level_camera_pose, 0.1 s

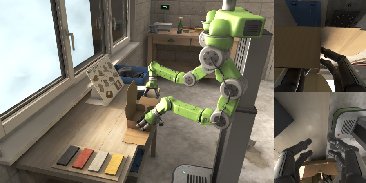R 107 791 1512, -9 93 -36, 96 -1 -27, 45, tips 18 -31 147, 18 31 146, -18 30 147, -18 -31 147. L 12 790 1157, -66 74 17, -24 1 -97, 0, tips 19 4 145, 18 -8 146, -18 -8 145, -18 4 146. Base. Camera 822, 0 43 90, 100 0 0
R527698628491593464596499473045t500500500i500500500m500500500r500500500 L503698539434574517476501403000t500500500i500500500m500500500r500500500 B500500500

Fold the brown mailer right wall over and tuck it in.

R525691623491593464596499473045m500499500 L503698539434573517476501403000t500470479i500544466m500541467r500457464
